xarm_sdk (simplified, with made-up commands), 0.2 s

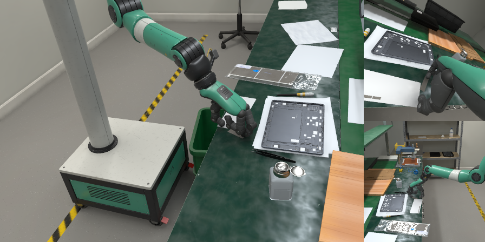R 650 -336 11, -4 11 -99, 93 -37 -8, 36, tips 23 19 141, 23 97 142, 8 54 93. Camera 848 -1135 633, -34 75 -57, 94 34 -11
arm.set_servo_cartesian([649.7, -335.7, 10.6, -175.6, -5.2, 67.9])
arm.set_gripper_position(258)
arm.move_thumb(22.8, 19.4, 141.1)
arm.move_index(22.9, 97.4, 142.1)
arm.move_middle(8.3, 54.5, 93.2)

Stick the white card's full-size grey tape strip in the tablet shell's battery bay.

arm.set_servo_cartesian([639.8, -331.3, 8.4, -175.1, -5.5, 69.1])
arm.set_gripper_position(256)
arm.move_thumb(22.7, 18.8, 141.2)
arm.move_index(22.9, 96.7, 142.3)
arm.move_middle(8.3, 54.6, 92.7)
